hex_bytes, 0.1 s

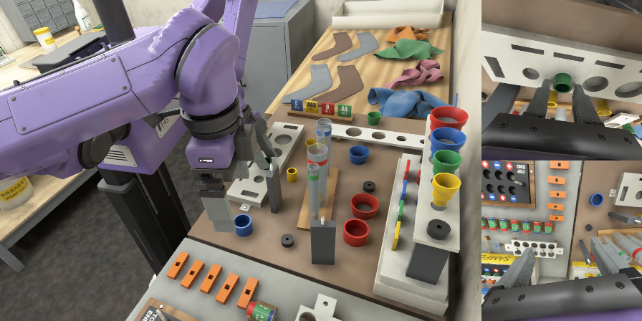R -66 326 323, 0 100 0, 20 0 98, 94. L -18 537 654, 37 91 -18, 45 0 89, 39. Base. Camera 583, -10 63 77, 99 16 0

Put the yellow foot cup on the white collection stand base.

80080080080080080000077F7EE7D780389B800959800800800
